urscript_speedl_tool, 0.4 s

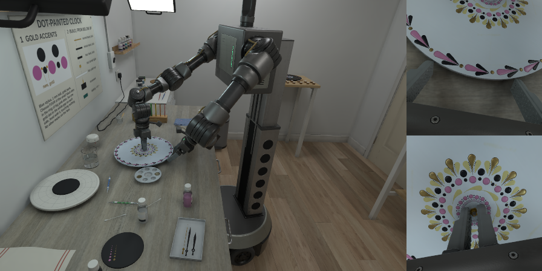R -281 651 1090, -1 100 0, 51 0 -86, 10. L -126 664 1064, -69 71 11, 16 0 99, 110. Base. Camera 1436, 2 46 89, 100 -5 0

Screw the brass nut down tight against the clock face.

speedl(in_tool([-0.004, -0.006, -0.003, 0.02, -0.02, -0.26]), a=5) # right
rq_move(255) # right
speedl(in_tool([-0.007, 0.000, -0.005, -0.01, -0.01, 0.02]), a=5) # left
rq_move(0) # left
set_base([0.000, 0.000, 0.000])
